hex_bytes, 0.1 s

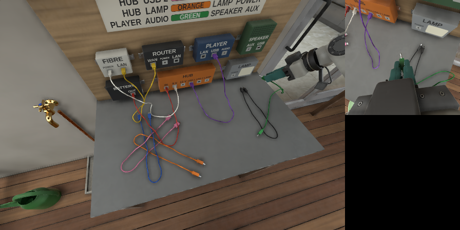R 399 393 440, -38 84 38, 71 0 70, 11. Base. Head -14 57. Camera 602, 0 84 54, 100 0 0

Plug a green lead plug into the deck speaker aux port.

8C286C8307597FD911FFF800800800800800
